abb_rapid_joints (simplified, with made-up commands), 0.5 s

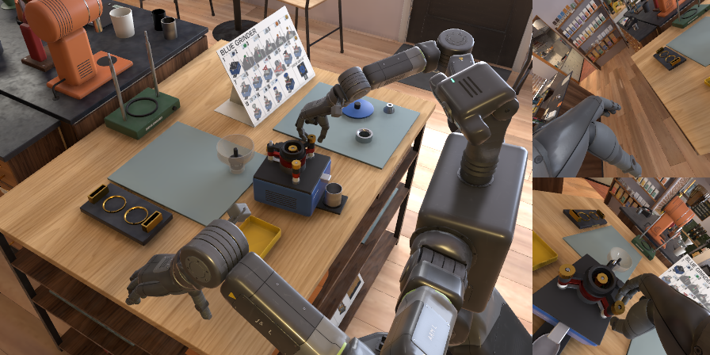R joints 120 68 -117 121 68 -60 55, 456 -275 188, 0 0 -100, 100 8 0, 29, tips 15 24 124, 24 69 125, 6 69 125, -10 40 66, -22 40 59. L joints 11 109 18 94 107 -78 9, 397 486 409, 0 0 -100, -100 0 0, 96, tips 15 12 123, 21 -106 124, 4 -106 125, -13 -107 122, -28 -104 102. Torso joints 296. Base. Camera 27 858 1142, 34 -65 -68, -90 -44 -2
T_ROB_R: MoveAbsJ [119.8,68.0,-116.9,121.5,68.4,-60.0,55.5], v10, fine, tool0;
T_ROB_R: g_MoveTo 29.4;
T_ROB_R: Set_thumb [15.0,24.5,124.5];
T_ROB_R: Set_index [23.7,68.8,125.1];
T_ROB_R: Set_middle [6.2,69.0,125.4];
T_ROB_R: Set_ring [-9.8,40.4,65.9];
T_ROB_R: Set_little [-21.6,39.5,59.1];
T_ROB_L: MoveAbsJ [11.4,109.5,17.6,93.5,106.7,-77.7,9.3], v10, fine, tool0;
T_ROB_L: g_MoveTo 96.0;
T_ROB_L: Set_thumb [15.0,12.0,123.1];
T_ROB_L: Set_index [21.1,-105.6,124.2];
T_ROB_L: Set_middle [4.0,-106.2,125.3];
T_ROB_L: Set_ring [-12.6,-106.9,121.5];
T_ROB_L: Set_little [-28.2,-104.4,102.2];
Set_torso [296.3];
Set_base [0.0,0.0,0.0];

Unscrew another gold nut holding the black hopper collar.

T_ROB_R: MoveAbsJ [115.5,47.6,-113.5,115.3,70.7,-98.0,122.3], v200, fine, tool0;
T_ROB_R: g_MoveTo 29.2;
T_ROB_R: Set_thumb [15.1,23.9,124.7];
T_ROB_R: Set_index [23.8,69.0,125.0];
T_ROB_R: Set_middle [6.0,68.9,125.6];
T_ROB_R: Set_little [-20.9,38.8,59.7];
T_ROB_L: MoveAbsJ [11.4,109.5,17.6,93.5,106.8,-77.7,9.2], v10, fine, tool0;
